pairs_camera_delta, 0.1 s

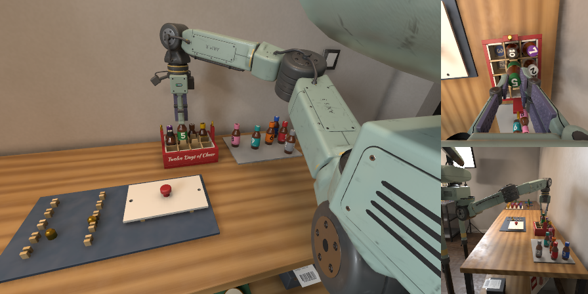R -136 -102 699, -4 87 50, -17 -49 85, 20. Base. Camera 418, 3 -87 -50

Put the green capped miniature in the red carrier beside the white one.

position x=-1 y=+17 z=+9 rotation rx=+0.0 ry=+0.0 rz=+0.0 grip=-10 | base forward=+0 left=+0 turn_left=+0.0
